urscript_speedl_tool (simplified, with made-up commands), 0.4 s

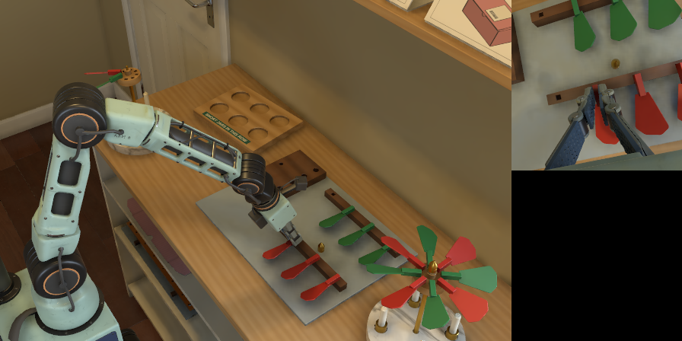R 70 1106 1009, 34 91 24, 57 0 -82, 9. Base. Camera 2019, -1 67 75, 100 2 0

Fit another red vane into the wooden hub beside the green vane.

speedl(in_tool([0.029, -0.012, -0.068, 0.01, -0.01, -0.02]), a=5)
rq_move(255)
set_base([0.000, 0.000, 0.000])
